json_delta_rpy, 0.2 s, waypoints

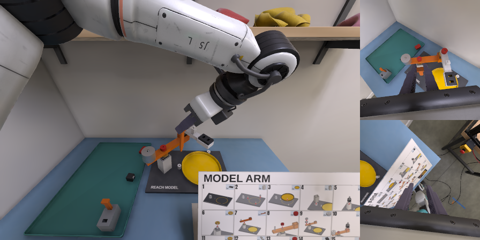R 334 -299 323, 0 -1 -100, -65 -76 1, 40. L 450 118 307, 25 57 -78, 91 -42 -2, 21. Base. Camera 154 28 530, 80 27 -54, 32 -95 0

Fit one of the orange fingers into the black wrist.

{"right": {"position": {"x": 0.1, "y": 0.0, "z": -0.2}, "rotation": {"roll": 0.1, "pitch": 0.0, "yaw": 0.0}}, "left": {"position": {"x": 41.2, "y": -29.1, "z": 17.9}, "rotation": {"roll": 0.2, "pitch": -0.5, "yaw": -2.0}, "grip": 0.00}}
